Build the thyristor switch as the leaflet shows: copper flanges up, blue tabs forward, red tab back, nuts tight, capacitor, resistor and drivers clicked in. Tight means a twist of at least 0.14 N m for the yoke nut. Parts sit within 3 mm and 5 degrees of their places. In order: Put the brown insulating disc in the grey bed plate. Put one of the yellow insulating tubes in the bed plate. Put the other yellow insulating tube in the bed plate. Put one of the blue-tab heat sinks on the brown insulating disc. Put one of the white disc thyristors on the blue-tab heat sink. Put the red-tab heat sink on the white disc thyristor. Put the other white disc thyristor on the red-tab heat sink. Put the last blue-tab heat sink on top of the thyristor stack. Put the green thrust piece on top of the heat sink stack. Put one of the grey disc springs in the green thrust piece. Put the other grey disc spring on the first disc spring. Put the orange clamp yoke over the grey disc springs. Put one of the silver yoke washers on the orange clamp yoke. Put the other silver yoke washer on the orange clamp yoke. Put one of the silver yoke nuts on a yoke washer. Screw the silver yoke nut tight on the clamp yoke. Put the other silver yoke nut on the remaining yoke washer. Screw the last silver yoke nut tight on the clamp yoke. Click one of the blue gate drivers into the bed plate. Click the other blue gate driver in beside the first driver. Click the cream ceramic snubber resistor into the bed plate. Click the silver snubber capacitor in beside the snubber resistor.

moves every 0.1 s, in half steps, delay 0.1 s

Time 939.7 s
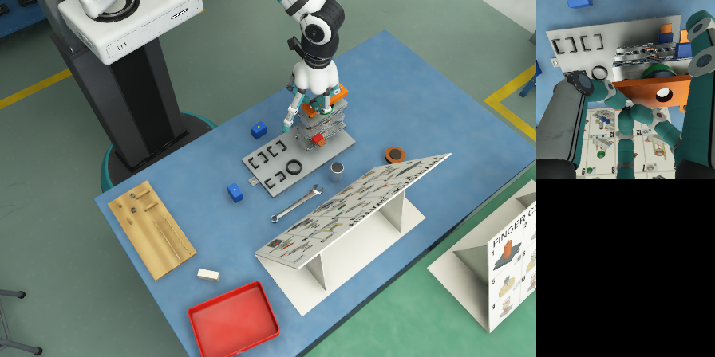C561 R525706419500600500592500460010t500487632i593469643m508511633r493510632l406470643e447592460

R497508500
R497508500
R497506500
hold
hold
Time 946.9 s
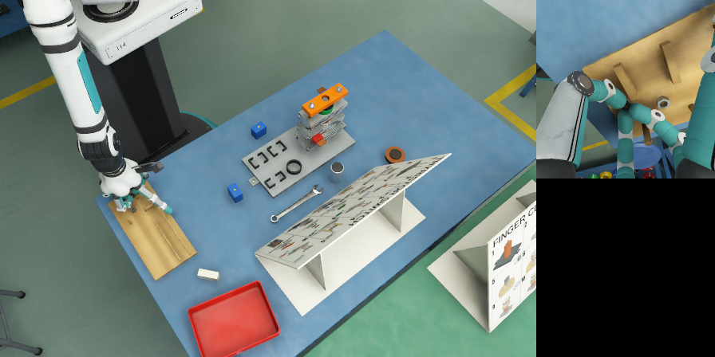C561 R406754380500600500432500427009t500487633i612463630m507509632r493510633l388464630e402598422

Rt500504497i494502505m498497498l506502505
Ri494502505l506502505
Ri494502505r503496497l506502505
R500496503i494502504l506502504
R500482503501498498500i494502504l506502504
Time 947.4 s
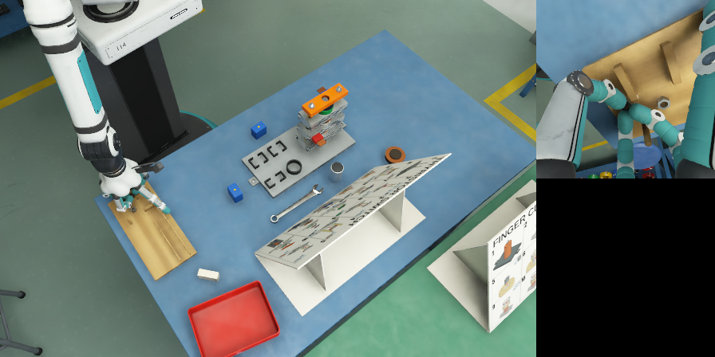C561 R406754380500600500432500427008t500487632i604466637m507509632r493510633l396466637e402598422

R506468505500496500500l507502504
R527460514500484500500i494502504l507502504
R553458523500468500500l507502504
R577456532500454500500
R593456539500446500500
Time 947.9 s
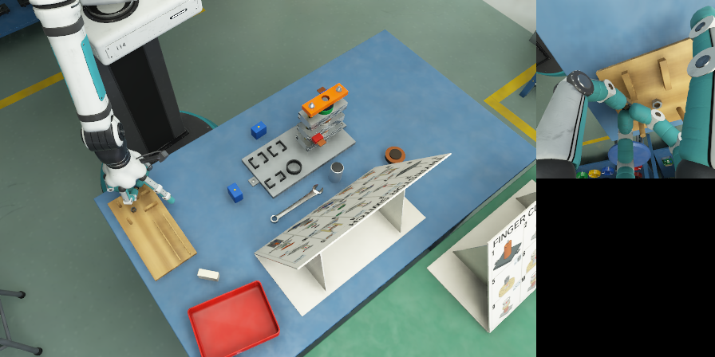C561 R415744383500600500446500416008t500487632i595469643m507509632r493510633l407470643e407591431

R601454540500442500500
R602454541500440500500
R602452541501438498500
R601452543501440498500
R602454541501440498500
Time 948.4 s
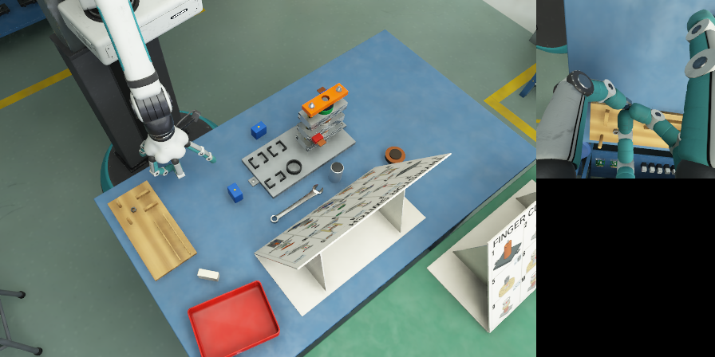C561 R443732394500600500500500400008t500487632i594469643m507509632r493510633l408470644e418584446

R602454541501440498500
R602454538501440498500
R601454540501440498500
R603452540501440498500
R603452540501440498500
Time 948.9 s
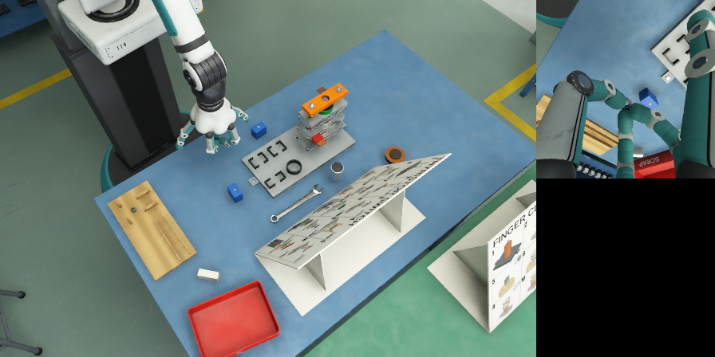C561 R469721404500600500550500413008t500487632i594469643m507509633r493510633l408470644e424581454

R601454540501440498500
R601454540501440498500
R601454540500440500500
R601454540500440500500
R601454540501440498500
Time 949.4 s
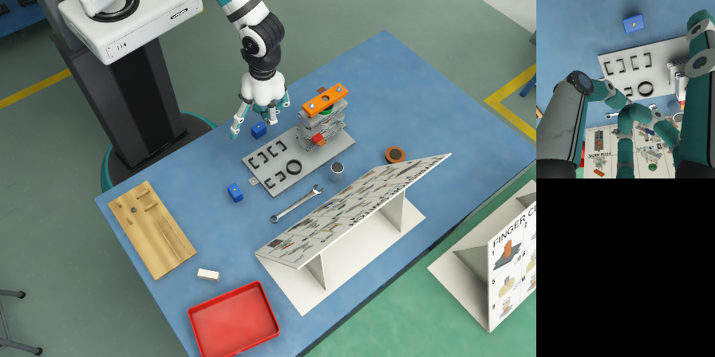C561 R501707416499600499592500461008t500487632i594469643m507509633r493510633l408470644e434583462

R601454540501440498500
R601454540501440498500
R598458540501440498500
R592472538501442498500
R584490535500448500500
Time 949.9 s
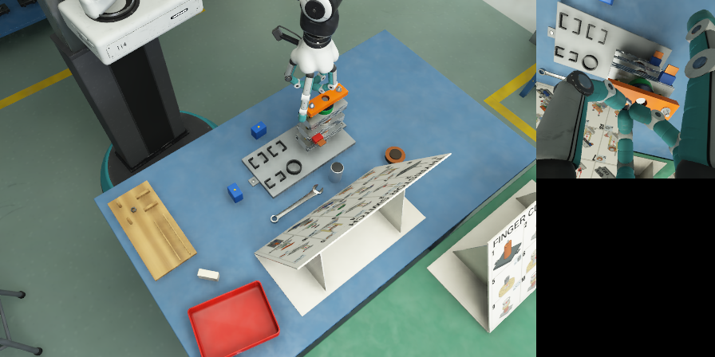C561 R529695428500600500598500518008t500487632i594469643m507509633r493510633l408470644e446590465

R566514526500462500500
R545534517501474498500
R523538510500484497500
R505530504500494497500
R497514500
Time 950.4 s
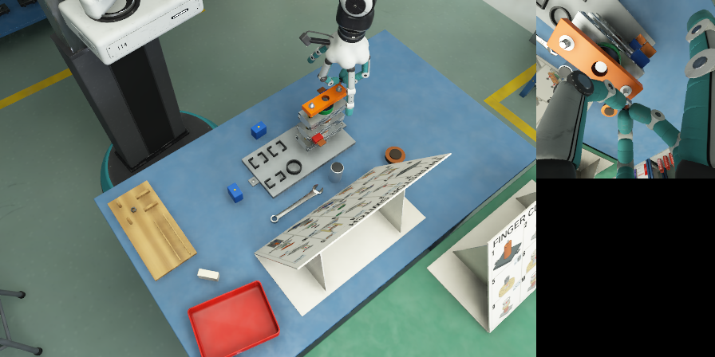C561 R544702433499600500589501545008t500487632i594469643m507509633r493510633l408470644e456598465

R497504500
hold
R497498500
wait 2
R496498499
R494496498
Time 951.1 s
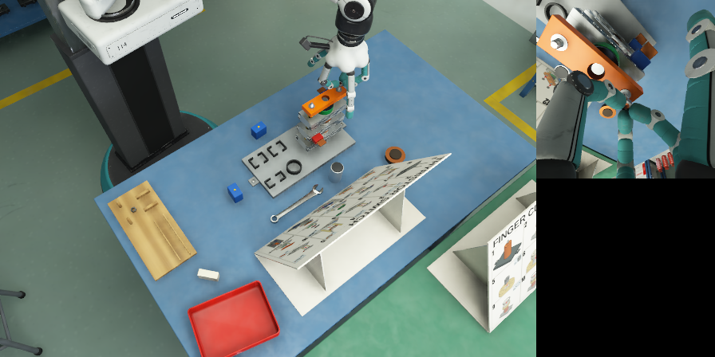C561 R543703433500600500590500545008t500487632i594469643m507509633r493510633l408470644e456598465

hold
hold
hold
R497504500
R497510500
R497514500500498500500
